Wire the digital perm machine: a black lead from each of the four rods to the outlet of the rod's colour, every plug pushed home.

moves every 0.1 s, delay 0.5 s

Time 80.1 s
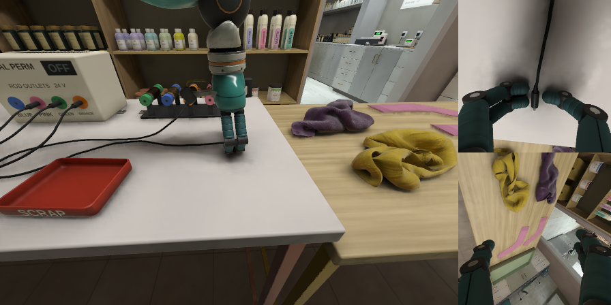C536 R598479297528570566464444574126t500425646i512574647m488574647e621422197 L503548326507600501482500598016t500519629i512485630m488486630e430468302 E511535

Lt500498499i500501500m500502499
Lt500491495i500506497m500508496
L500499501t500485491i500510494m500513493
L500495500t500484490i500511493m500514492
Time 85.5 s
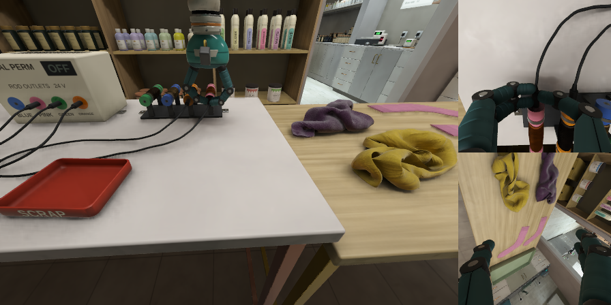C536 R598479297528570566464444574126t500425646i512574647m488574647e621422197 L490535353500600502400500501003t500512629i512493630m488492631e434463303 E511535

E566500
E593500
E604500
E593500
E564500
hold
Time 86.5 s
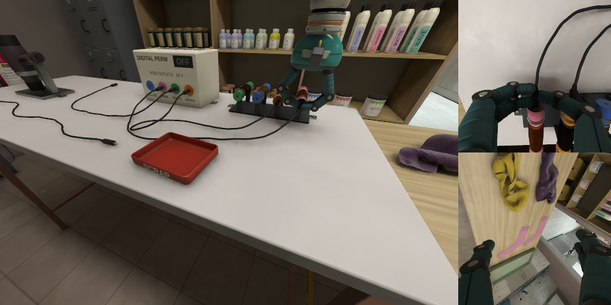C536 R619479243555570546503444583126t500425646i512574647m488574647e592422144 L549535343501600502412500548003t500512629i512493630m488492631e476463325 E539535

hold
hold
Lt500490494i500506496m500508494
Lt500504498i500491500m500493498
Lt500516501i500479501m500480500
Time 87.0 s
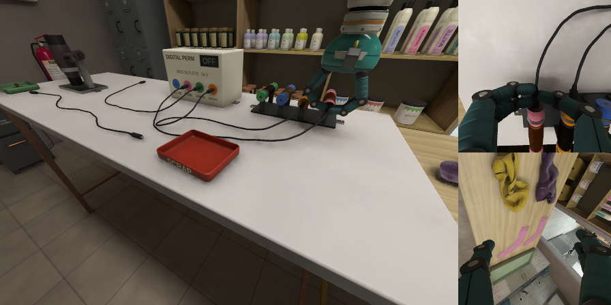C536 R619479234559570541509444582126t500425646i512574647m488574647e585422137 L558535339502600502416500554003t500512629i512493630m488492631e484463326 E543535

Lt500519501
Lt500516503i500483501m500483501
Lt500508501
Li500496500m500496500
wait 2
L499500500t500501500
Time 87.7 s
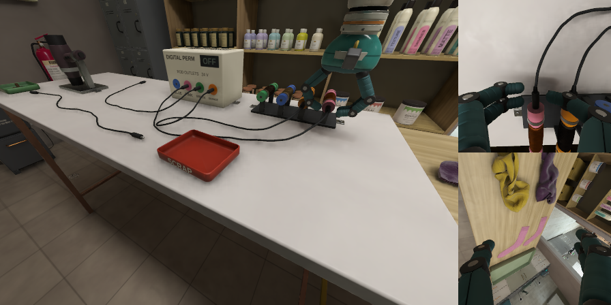C536 R619479234559570541509444582126t500425646i512574647m488574647e585422137 L558535339501600502416500554035t500528630i512475631m488475631e484463326 E543535

L499499499
L498496498t500501499
L496491495501501498500
L493487492502501496500e484485507
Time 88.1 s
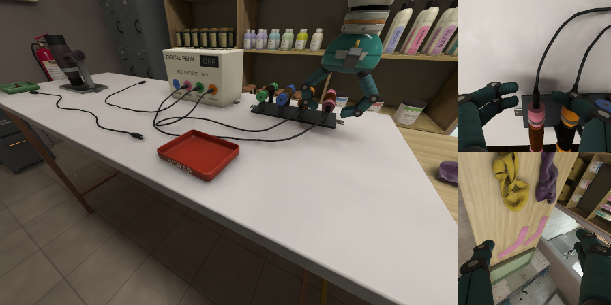C536 R619479234559570541509444582126t500425646i512574647m488574647e585422137 L558535338501600502416500554045t500532630i512469631m488469631e484463326 E543535

L487486493505503493500
L480488497508505490500t500499500
L472492503513508486500
L465494508517511484500
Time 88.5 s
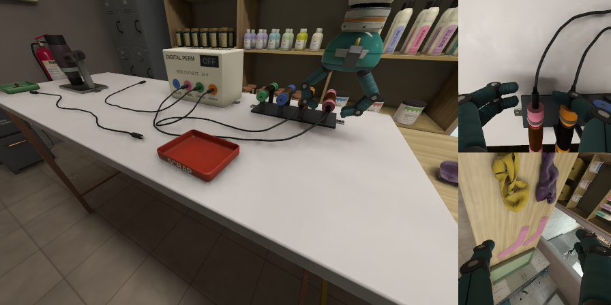C536 R619479234559570541509444582126t500425646i512574647m488574647e585422137 L557534338501600502416500554046t500533630i512469631m488469631e483462326 E543535

L458497509520514485500
L455498508523515488500
L454500507526514491500
L456499506527513493500
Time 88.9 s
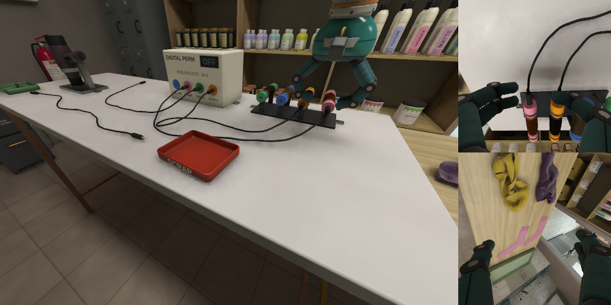C536 R619479234559570541509444582126t500425646i512574647m488574647e585422137 L550529336514598512419505559046t500532629i512469631m488469631e471456331 E543535

L456499505525511497500
L457499504521510503500
L457500504512510512500
L457500504503510521500
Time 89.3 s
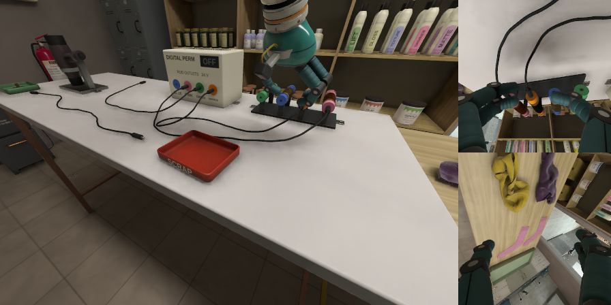C536 R619479234559570541509444582126t500425646i512574647m488574647e585422137 L532527341538585537433498574045t500532629i512469631m488469631e444452335 E543535

L457501503497510524500
L457502501494510523500
L457502499493511521500
L457503497492512520500
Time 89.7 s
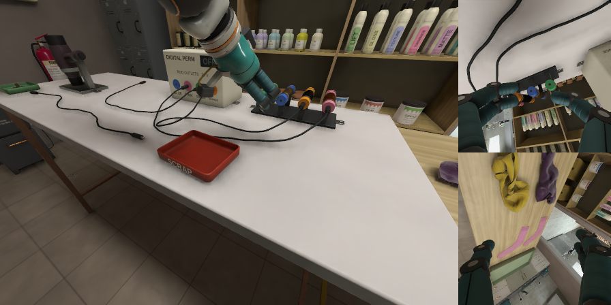C536 R619479234559570541509444582126t500425646i512574647m488574647e585422137 L513527344546569556446472579045t500532629i512469631m488469631e424454333 E543535

L457504496490514519500
L458505494488515518500
L457505492486515516500
L457506491485515513500
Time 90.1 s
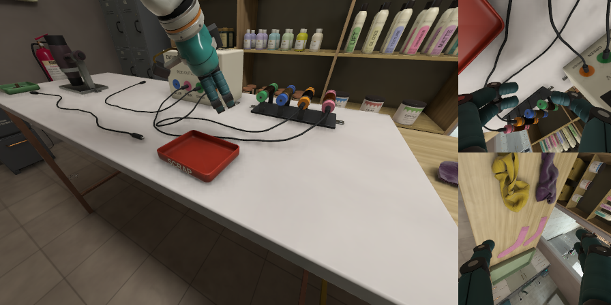C536 R619479234559570541509444582126t500425646i512574647m488574647e585422137 L496528345531582548467461586045t500532629i512469631m488469631e411447327 E543535

L456507488485516509500
L457507487486517507500
L461508487488517504500
L466509487491516502500e480503480
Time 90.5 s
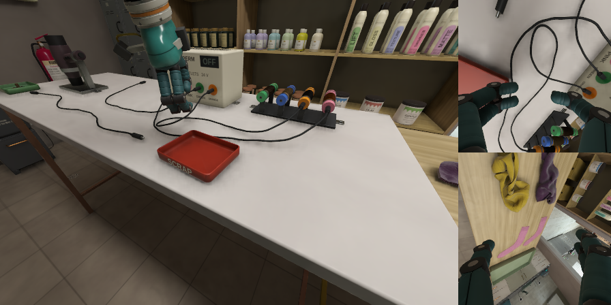C536 R619479234559570541509444582126t500425646i512574647m488574647e585422137 L475530342513595529499471596045t500532629i512469631m488469631e400443320 E543535

L475510489494513500500
L484510492496510499500
L491510497498506499500
L496510499499504499500
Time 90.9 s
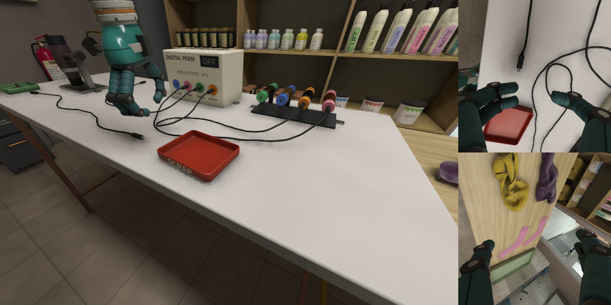C536 R619479234559570541509444582126t500425646i512574647m488574647e585422137 L459532338506599509522490597045t500532629i512469631m488469631e390443312 E543535

L499507500499502500500
L500504500
L500502500
hold
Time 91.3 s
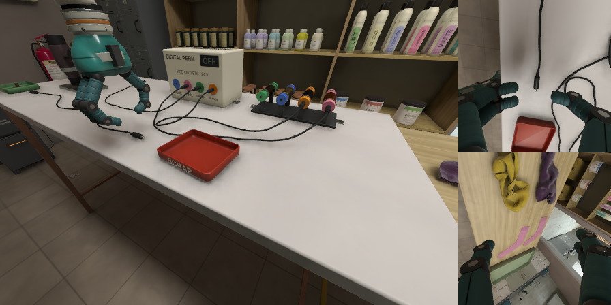C536 R619479234559570541509444582126t500425646i512574647m488574647e585422137 L447536333506600498540499591045t500532629i512469631m488469631e384444305 E543535

hold
L501506502t500494500i500505500m500505500
L501512504
L501515505t500494500i500505500m500505500
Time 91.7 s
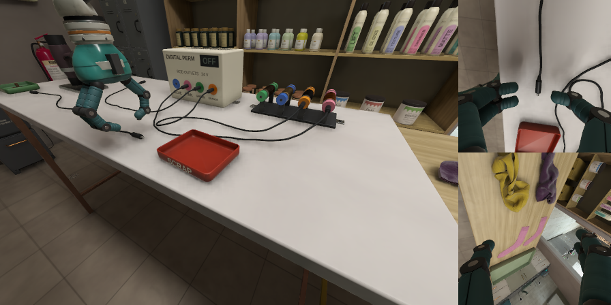C536 R619479234559570541509444582126t500425646i512574647m488574647e585422137 L446539333506600497544500590045t500532629i512469631m488469631e384444306 E543535

L501516504i500505500m500505500
L500514501500501500500t500498500i500505500m500505500
L500509500t500498500i500505500m500505500
L500505501t500498500i500505500m500505500
